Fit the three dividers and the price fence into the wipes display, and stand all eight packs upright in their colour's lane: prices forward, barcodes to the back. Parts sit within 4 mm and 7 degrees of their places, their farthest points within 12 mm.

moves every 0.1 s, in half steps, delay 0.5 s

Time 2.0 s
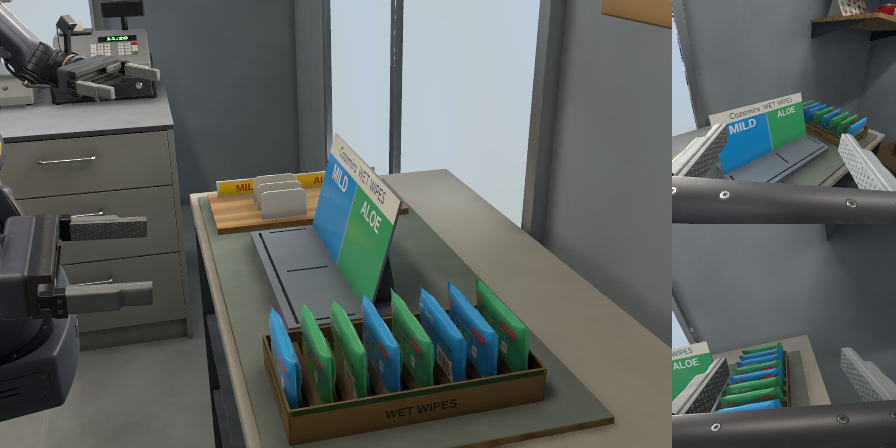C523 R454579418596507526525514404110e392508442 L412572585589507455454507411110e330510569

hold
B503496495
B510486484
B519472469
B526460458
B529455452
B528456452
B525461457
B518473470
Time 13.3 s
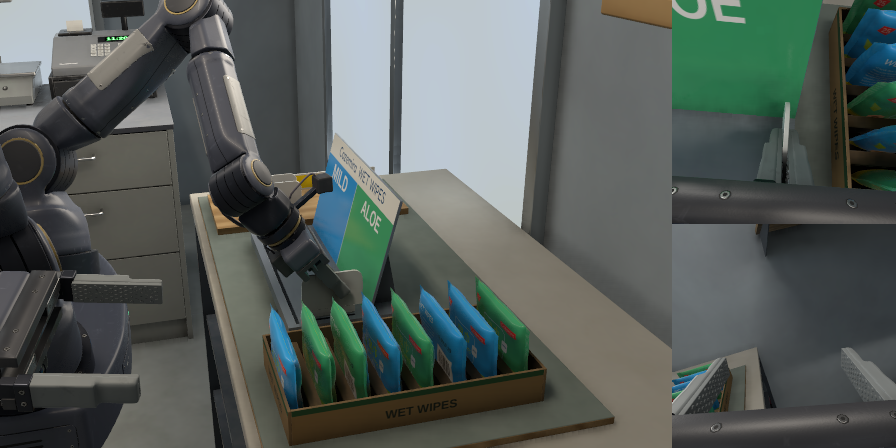C523 R463580382600507506505514401110e406508418 L502636506560579516525500403003e446539554

hold
L496508502
L496502502498500500521
hold
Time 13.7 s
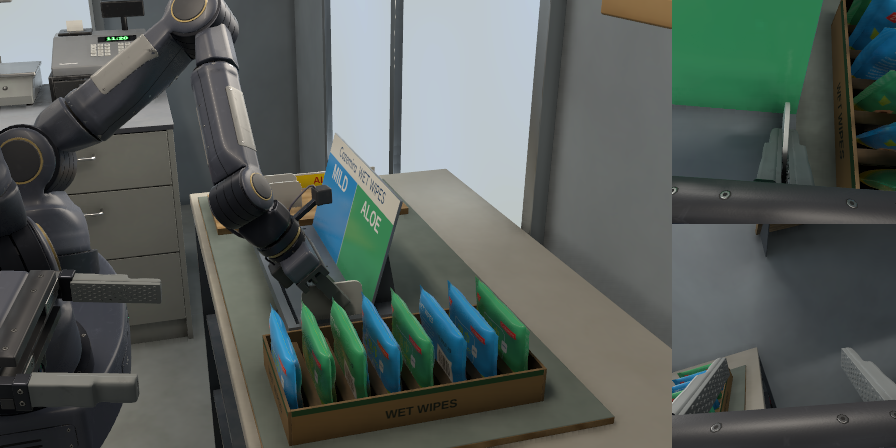C523 R463579382600507506505514401110e406508417 L502640506560578516525500403003e448542553

L498500502
hold
L498500502
hold
L496496500
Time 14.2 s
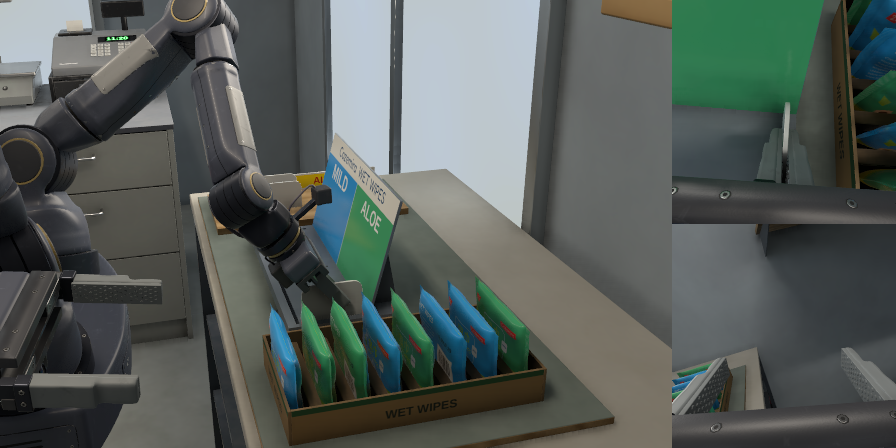C523 R463580382600507506505514401110e406508417 L502640506560578515525500403003e448542553

L488480499
L478460496
L461434493
L452420500
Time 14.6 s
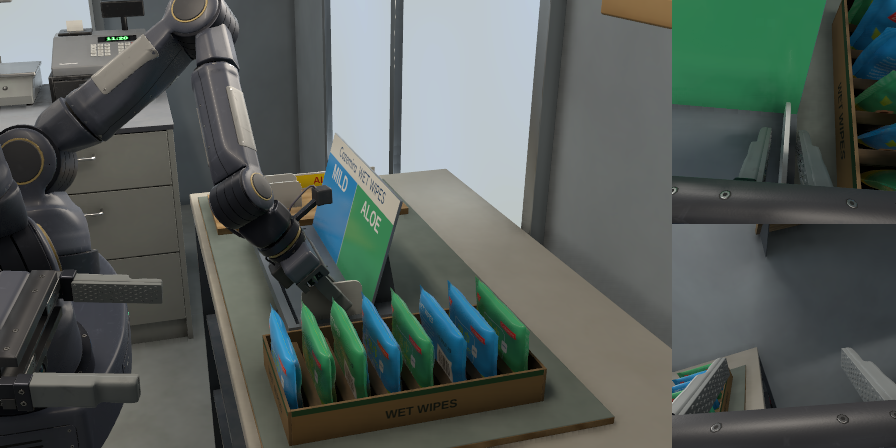C523 R463579382600507506505514401110e406508418 L502640506560579515525500403024e448542553

L453438538e435452537
L462470581e432466559
L470494609e429474566
L471498615502500500500e423476562
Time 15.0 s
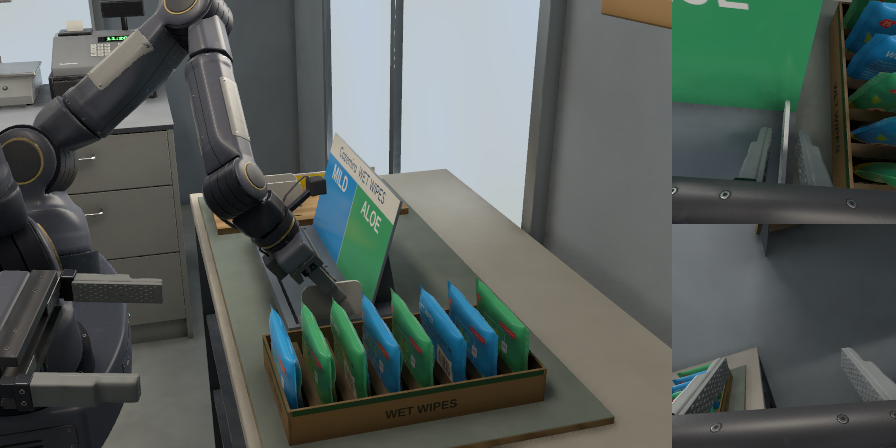C523 R463579382600507506505514401110e406508418 L499635506560579515525499403024e446539553

L471502615
L473502612
L473502614500498498500
L473502612
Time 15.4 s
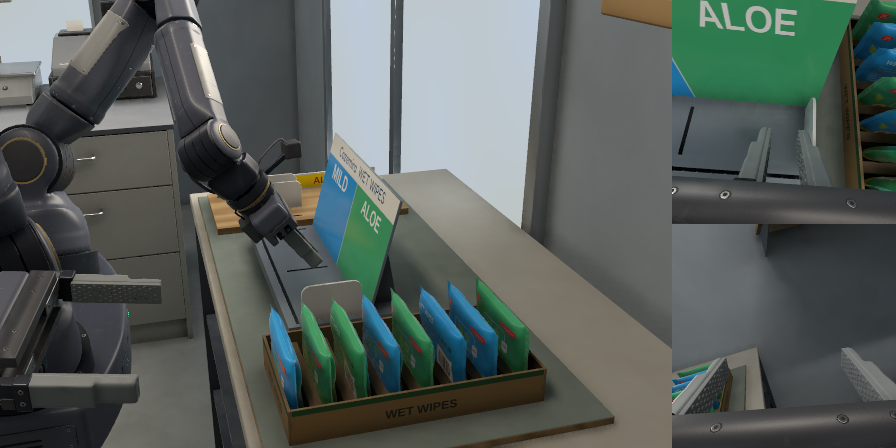C523 R463579382600507506505514401110e406508417 L491625516560578515525499403024e433529560

L472500610
L471500613
L473500612
L474500610
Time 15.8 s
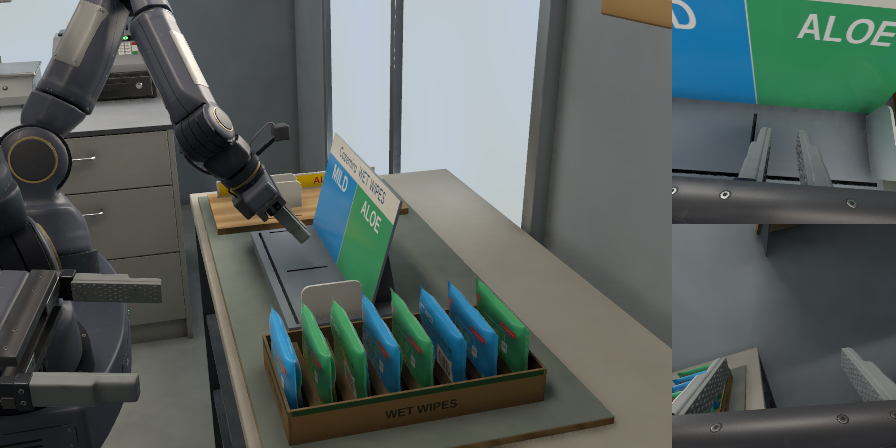C523 R463579382600507506505514401110e406508417 L485625539560578515525500403024e416524572

L473500614502500498500
L473502612
L472502610
L475500612
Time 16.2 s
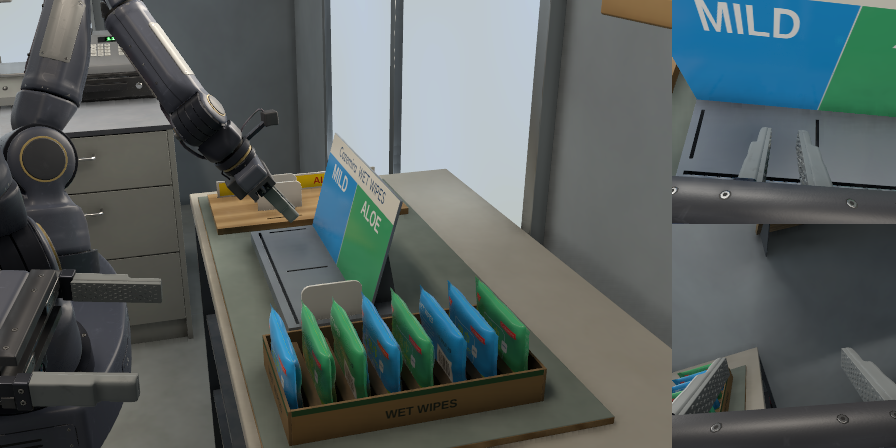C523 R463579382600507506505514401110e406508417 L480625563561578516525500403024e400520576

L473500612
L472502610500500498500
L474500610
L476500602
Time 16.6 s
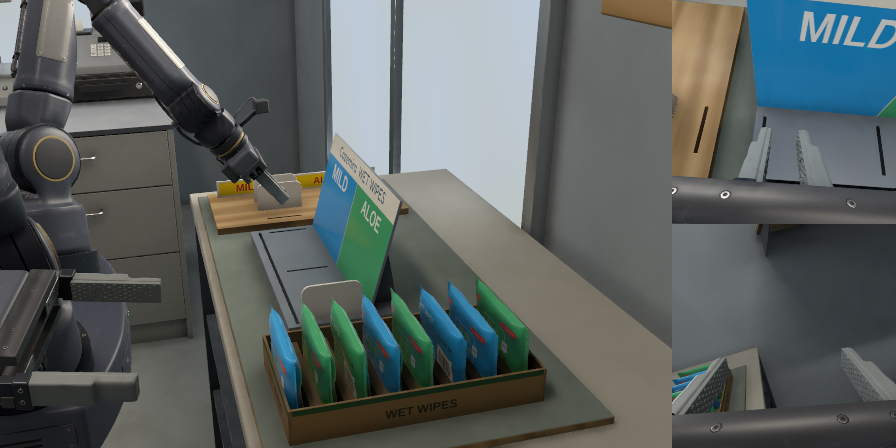C523 R463579382600507506505514401110e406508417 L474626586561577516525500403024e390519577

L480500584
L485500559
L492500529
L497498508
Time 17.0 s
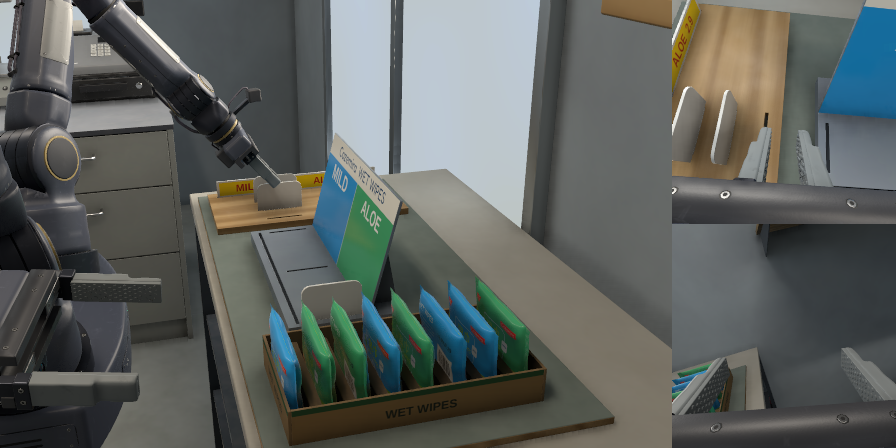C523 R463579382600507506505514401110e406508417 L469626609562577516525500403024e386521580

L500498500
hold
hold
hold
